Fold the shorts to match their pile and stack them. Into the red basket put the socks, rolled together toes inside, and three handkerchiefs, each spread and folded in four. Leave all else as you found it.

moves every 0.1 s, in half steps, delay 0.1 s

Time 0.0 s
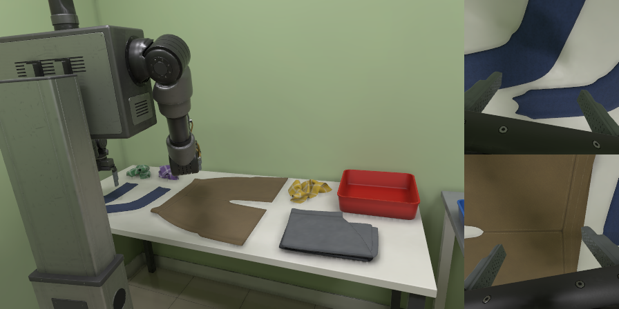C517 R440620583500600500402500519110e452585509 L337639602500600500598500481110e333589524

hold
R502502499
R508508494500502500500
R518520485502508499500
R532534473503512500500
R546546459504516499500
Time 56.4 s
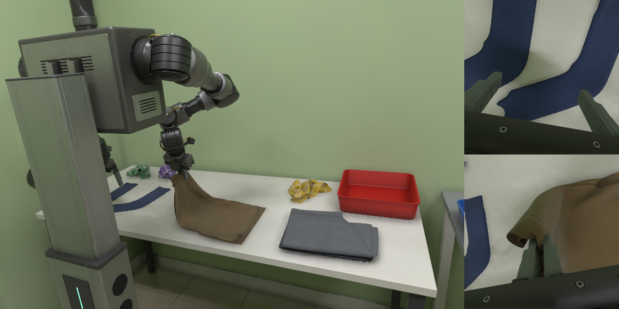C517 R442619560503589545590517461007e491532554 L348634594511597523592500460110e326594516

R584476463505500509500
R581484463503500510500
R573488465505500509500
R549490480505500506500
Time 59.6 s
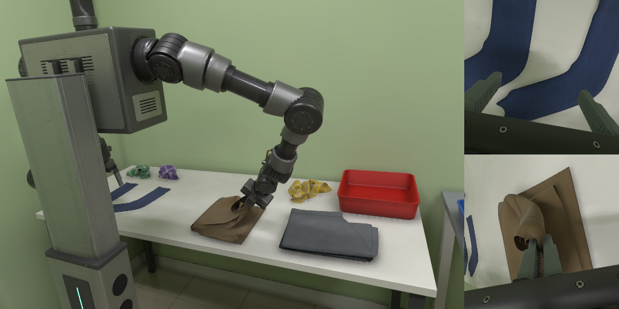C517 R505645532466571561572561469007e545541461 L348634594510597523592500460110e326594516

hold
hold
R500500500
hold
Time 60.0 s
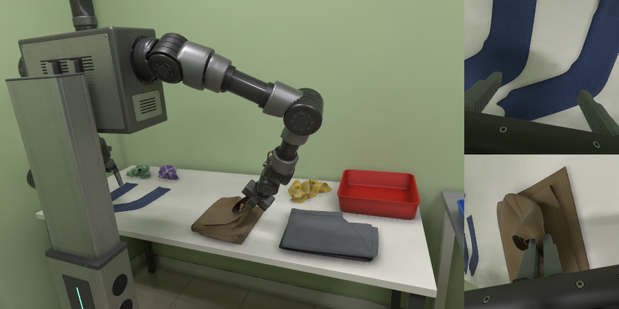C517 R505645532466572561573561468007e545541461 L348634594511597523592500460110e326594516

hold
R498500501
hold
hold
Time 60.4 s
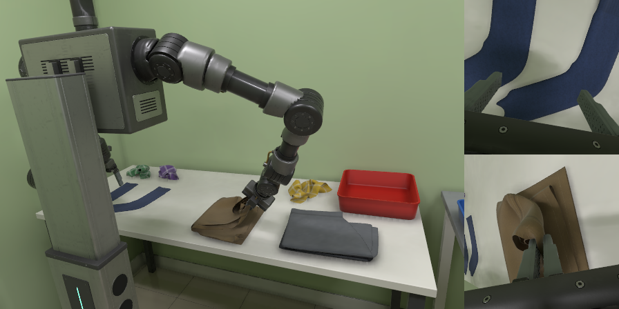C517 R505645532466572561573561468007e545541461 L348634594510597523592500460110e326594516

hold
hold
R518506493498500494500
R535512486497500490500
R547516479495500488500e506488500
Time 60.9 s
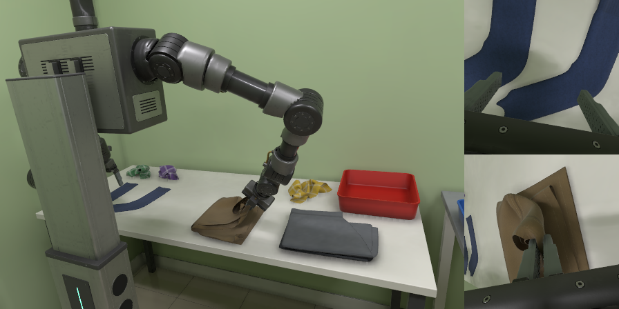C517 R507646532468573561574559468007e545541461 L348634594510597523592500460110e326594516

R546518477494500490500
R547516479494500487500
R544516481494500487500
R528510487
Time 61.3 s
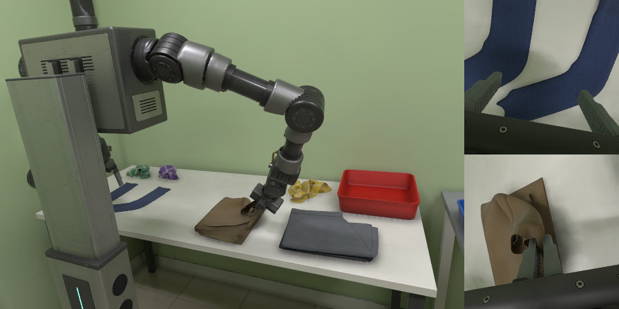C517 R515649528473577558578553466007e546539461 L348634594510597523592500460110e326594516

hold
hold
hold
hold
hold
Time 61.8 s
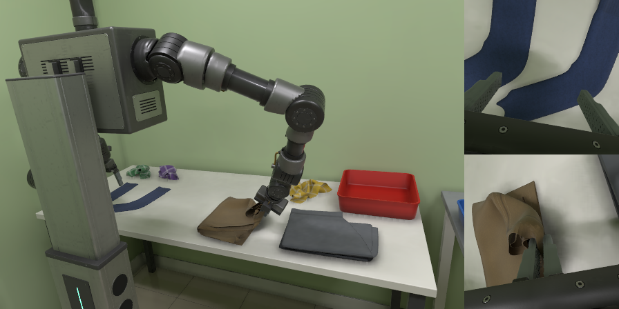C517 R518650526476578557580550466007e546539460 L348634594510597523592500460110e326594516

R500498500
hold
hold
hold
R500500500500500500528
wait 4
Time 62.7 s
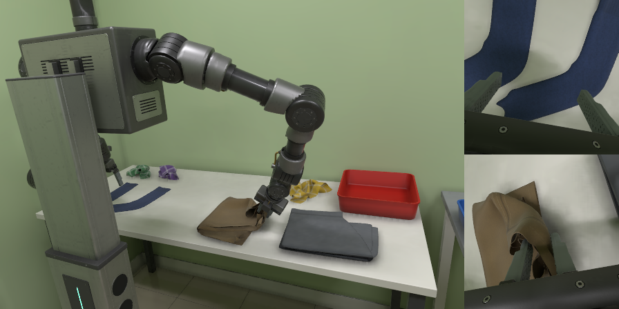C517 R519650526476578557580550466034e546539460 L348634594510597523592500460110e326594516

hold
R504496499
R512490495
R519476489
R527458480
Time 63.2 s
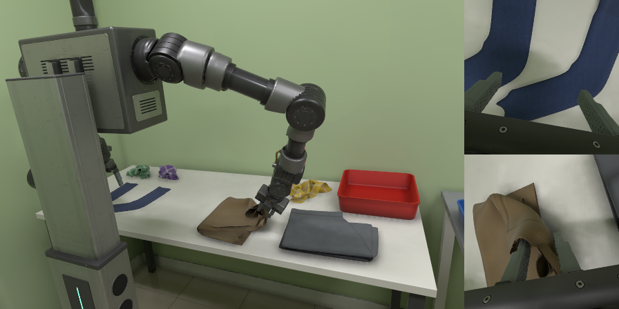C517 R521648526476579557580550465035e547537459 L348634594510597523592500460110e326594516

R531436474
R531416471
R522424479500500500500
R511458488
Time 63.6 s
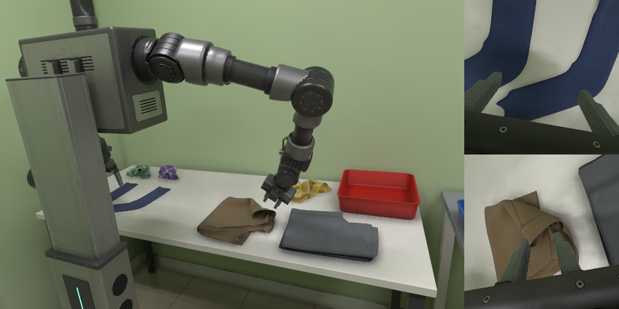C517 R526635521476579557580550465035e549527452 L348634594510597523592500460110e326594516

hold
hold
hold
hold
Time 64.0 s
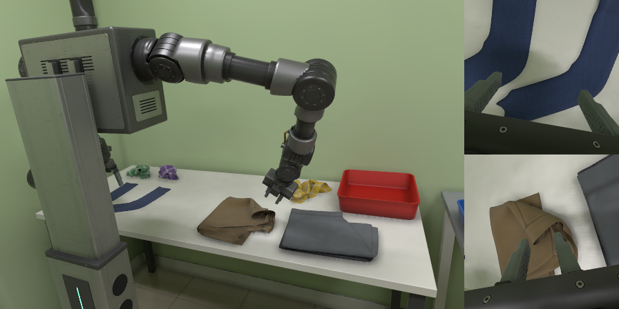C517 R527632520476579557580550465035e550523449 L348634594510597523592500460110e326594516

hold
hold
hold
hold
B500500499
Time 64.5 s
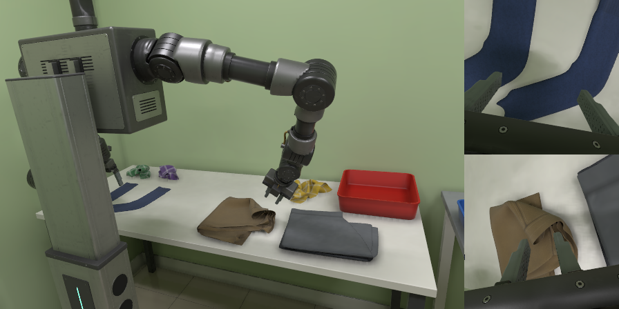C517 R527632520476579557580550465035e550523449 L348634594510597523592500460110e326594516

B500500493
B500500481
R500500497 B500500467
R502500496 L503500500 B500500455
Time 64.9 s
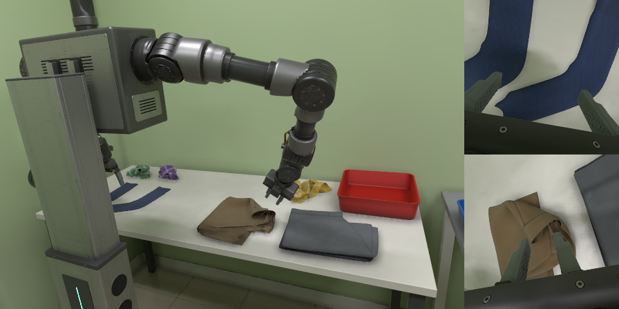C517 R528632516478579558578549463035e548523442 L352634595511597523590500457110e328594519

B500500444
B500500436
R500500497 B500500428
L500498500 B500500423
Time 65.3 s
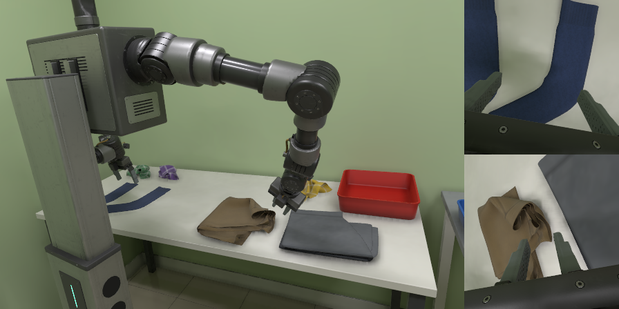C517 R532632493488579560571550450035e539523415 L372634600515597521582500443110e336594530

B500500419
B500500420
B500500422
B500500425
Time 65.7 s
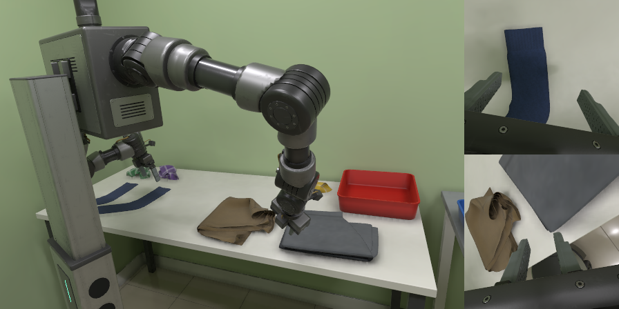C517 R531632460502579562558550435035e520523383 L400634602519597517567500426110e349594542

B500500431
B500500440
B500500449
R500498503 B500500462
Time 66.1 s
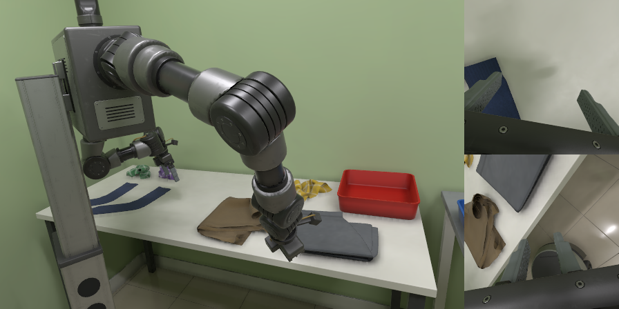C517 R525632434513579560544550425035e500523362 L423634599522597513551500414110e360594549

L498502501 B500500474
B500500487
R501500504 L497500503
hold
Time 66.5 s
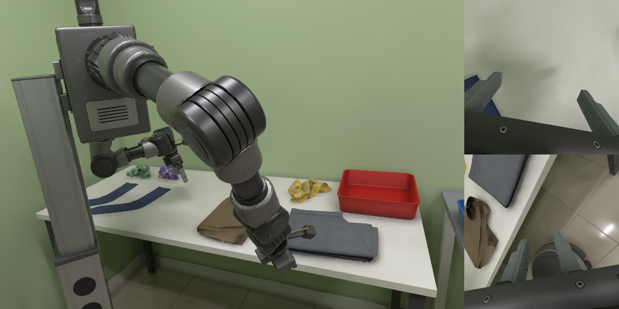C517 R522632426517579559540550423035e495523357 L431634596523597511546500411110e364594550

R501500502 L498500501
hold
hold
hold
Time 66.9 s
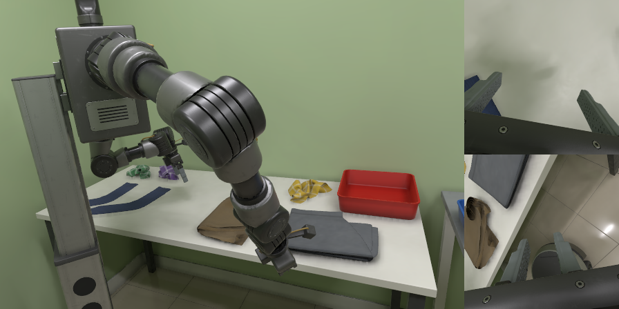C517 R522632427517579559540550423035e495523357 L430634597523597511546500411110e364594550

R490500522498512507540 L509502495501514504470
R479502544496524514540 L516502491504530507500
R469502560494532518540 L524504491505540509500
R469502557491534518534 L524504491505540509500
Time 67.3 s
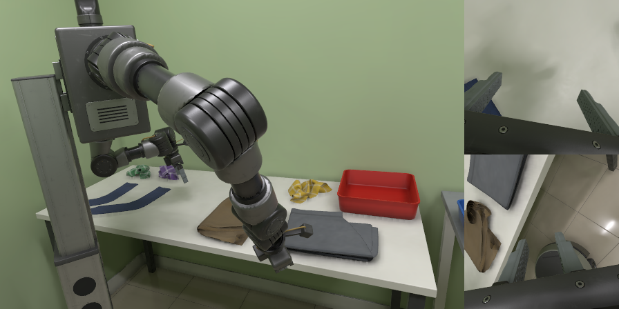C517 R519633432519581556529550418053e496525359 L432634595521597510534503406096e364594553

R470502554491532518500 L524504488502538509500
R473502554494532518500 L522502486503540510500
R473502554494532518500 L522502489505540509500
R470502554494532518500 L522502489505540509500
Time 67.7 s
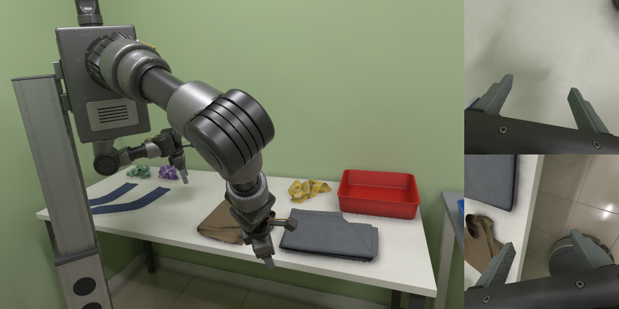C517 R514633442520586548503548412080e499530364 L437635593517598508507507400080e366593558

R469502557494532518500 L524504488504538507500
R471502556494532518500 L524504491504538507500
R471502556494532518500e535532557 L524502491502538509500
R470502554493532519500 L522502489503538510500
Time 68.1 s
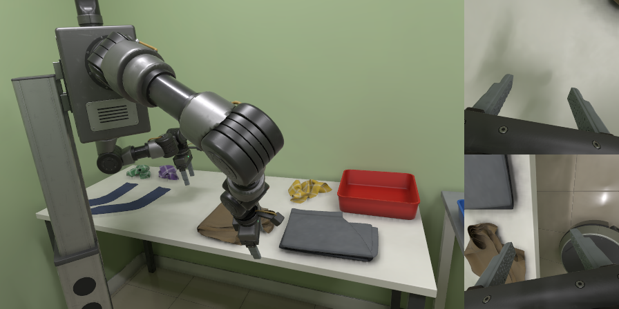C517 R509633452520589541481544412080e503535370 L441636591513599507484509402080e368594560

R470502554491532518500 L522502489505538509500
R469502557491532518500 L522504489505540509500
R468502555494534518500 L522502489504540507500
R468502555494534518500 L522502489503538510500e524496516
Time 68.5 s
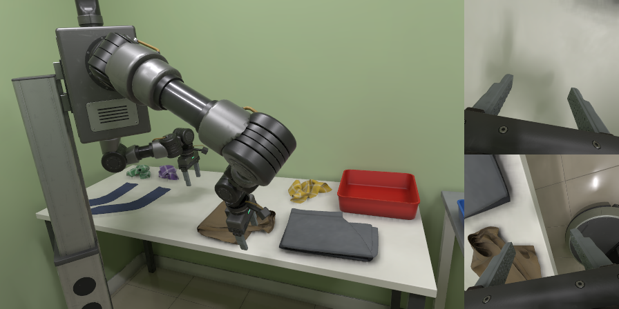C517 R502634464516594531454535418080e512543387 L446636589508599507454510412080e373593565

R470502554493532519500 L522504489503538510500e525496518
R468502555493532519500 L524502491504538507500e526496515
R465504555497536515500 L528504487502540506500e526502499
R461506553500538513500 L531504481500540503500e528504487
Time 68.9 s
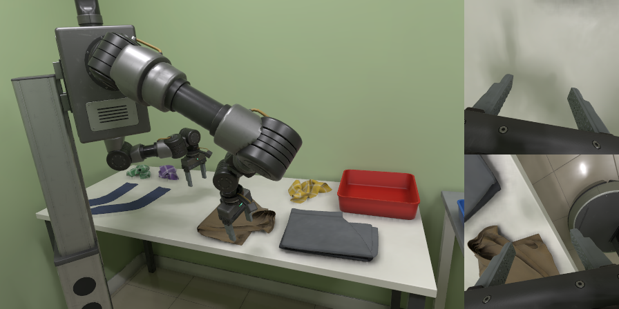C517 R496634474511596525436527428080e516547401 L450637587504600508435508425080e376593567

R460508549503538510500 L533506477497540503500
R460508549503538510500 L535504476498538501500
R460510549503538510500 L535504476500538503500
R461508553503538510500 L535506476498540501500
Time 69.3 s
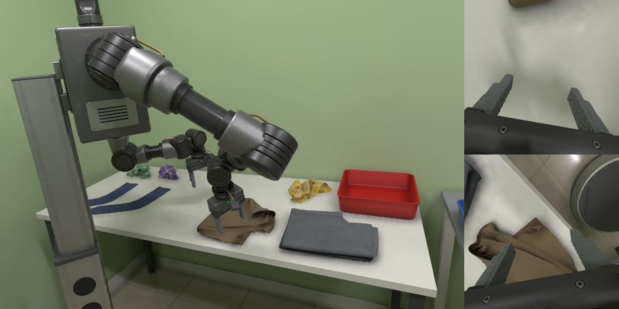C517 R488636485510597524416521450080e515555418 L457638583503600506415506448080e384594564

R460508552502538509500 L534506479497538503500
R460506552504538507500e484526571 L536506478498538501500
R460508549505538509500e480526566 L533504477500538503500
R462508551505538509500 L532504476498540501500
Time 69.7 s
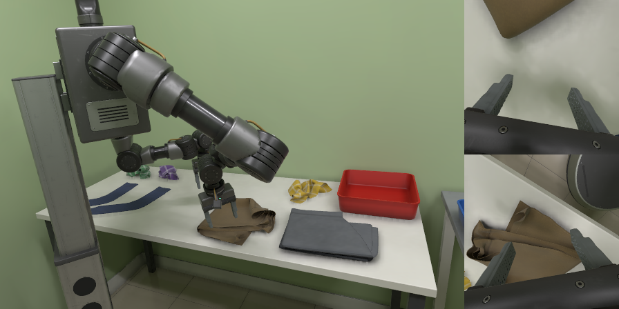C517 R480637496511597524405517474080e512561432 L464639578503600504404504472080e390594560

R462508551503538510500 L533504477497540503500
R462506551503538510500 L535506476497538503500
R459508550503538510500 L536506478498538501500
R460508552505538509500e472514563 L535504476498540501500
